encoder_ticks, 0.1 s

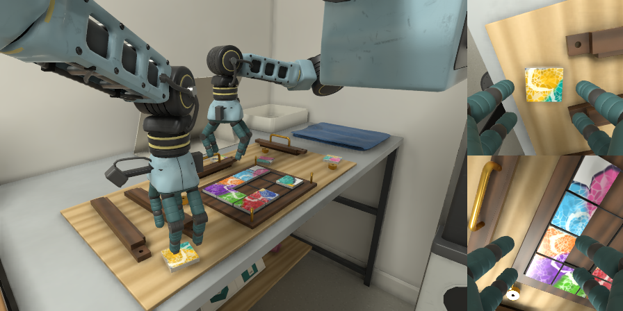R joints 50 11 -70 94 -129 101 47, 402 18 102, 0 0 -100, -90 -43 0, 58, tips 19 -37 131, 19 37 131, -19 37 131, -19 -37 131. L joints 70 86 -111 141 -125 67 48, 258 277 68, 0 0 -100, 97 -26 0, 58, tips 19 37 130, 19 -37 131, -19 -37 131, -19 37 131. Torso joints 759. Base. Camera -76 490 332, 65 -68 -34, -72 -69 -1
2620,2176,1255,3123,584,3200,2577,58,19,-37,131,19,37,131,-19,37,131,-19,-37,131,2847,3029,785,3656,626,2811,2590,58,19,37,130,19,-37,131,-19,-37,131,-19,37,131,759,0,0,2048

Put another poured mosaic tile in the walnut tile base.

2605,2195,1317,3081,561,3205,2885,58,19,-37,131,19,37,131,-19,37,131,-19,-37,131,2846,3027,783,3654,624,2809,2591,58,19,38,130,19,-38,131,-19,-38,131,-19,37,131,760,0,0,2048
